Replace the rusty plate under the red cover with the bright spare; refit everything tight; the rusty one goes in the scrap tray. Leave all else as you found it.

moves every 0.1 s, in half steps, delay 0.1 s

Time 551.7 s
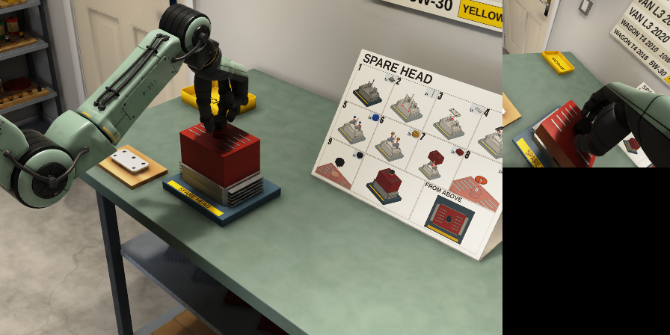C532 R484652538499600500563500578040t519527649i530586650m508586650r486549579e416630453

R498500501499572498500
R499500502498572499500
R501500502498574499500
R501500502498576501500t500503500i500498500m500497500
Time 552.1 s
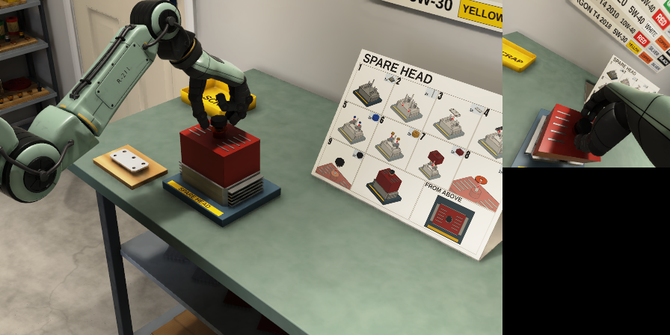C532 R484652538500600501595500532040t519527649i530586650m508586650r486549579e411629459

R501502502498578501500t500505500i500495500m500495500
R501500502498578499500t500505500i500491500
R499500502498578499500t500505500i500496500m500495500
R499498502498572501500t500499500i500496500m500495500
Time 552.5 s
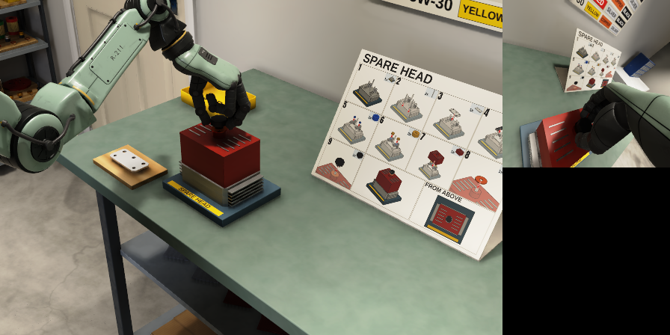C532 R484652538500600501596500473030t519531649i530580650m508581650r486549579e411620471

R500498500496542501500t501505499i500499500m500497499
R499500498496506501500t502514496i499494498m499493497r500500497
R498500499498466501500t503525493i499491497m499489495
R498498499500436500500t502518495i499493498m499491497r500500496
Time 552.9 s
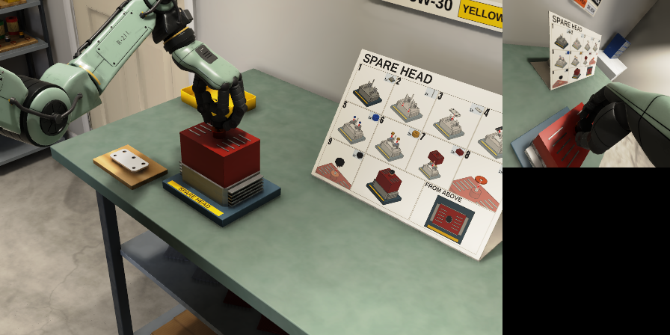C532 R484652538500600500594500466027t521533648i530578649m508580650r486549577e412618473

R499498498500424500500t500518496i499492498m500491497r500500497
R499498498500422500500t500520494i499490497m500489496r500500497
R499498498502422499500t500523493i499488497m500488495r500500497
R501500498502422499500r500501497
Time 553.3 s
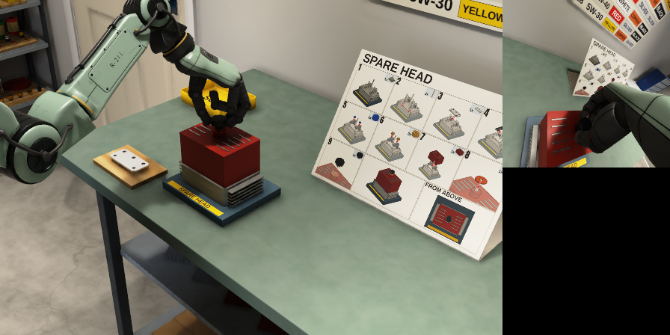C532 R483652538500600499597500524026t521534648i531578649m508580650r486549574e410628461

R501498498502424499500t499523493r500501497
R502498499501426502500i498489497r500501497
R502498499501428502500
R502498499502428499500r500501497
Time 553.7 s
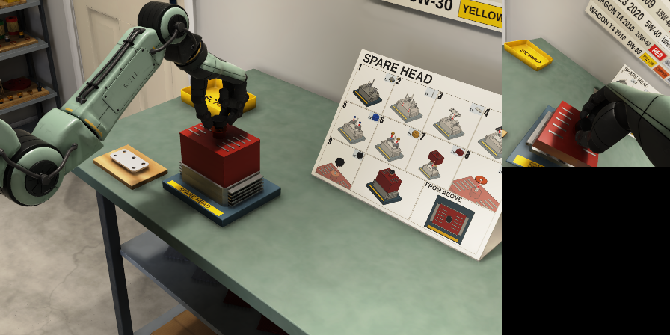C532 R483652538500600499568501573026t521534648i531578650m508580650r486550570e414630454

R504498499502428499500
R504498499501426502500
R504500501501424502500
R504500501501422502500
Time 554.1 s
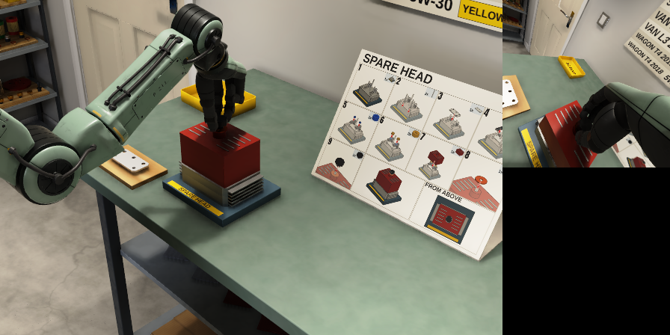C532 R483652537501600499518501598026t521534648i531578650m508580649r486551568e423626453

R504498501501422502500
R504498501501424502500
R504498501501428502500
R503498503502442501500t499514496i499494498m500493497r500501500
